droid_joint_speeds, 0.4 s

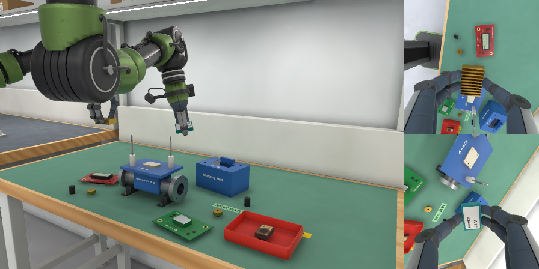R joints -8 -8 115 -15 -111 -27, 473 -188 245, 53 12 -84, 68 52 51, 27, tips 0 -22 145, 12 22 146, -12 22 146. L joints -21 -5 113 -16 -71 -156, 474 104 247, 0 0 -100, 100 5 0, 33, tips 0 26 145, 12 -24 146, -12 -24 146. Torso joints 837. Base. Camera -292 -606 404, 89 42 -21, 42 -91 0

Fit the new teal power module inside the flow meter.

[-0.42, 0.34, -0.27, -0.79, -0.01, -1.71, 0.91, 0.000, 0.000, 0.000, 0.000, 0.000, 0.000, 0.000, 0.000, 0.000, 0.00, 0.00, 0.00, 0.00, 0.00, 0.00, 0.86, 0.000, 0.000, 0.000, 0.000, 0.000, 0.000, 0.000, 0.000, 0.000, 0.000, 0.000, 0.000, 0.000]
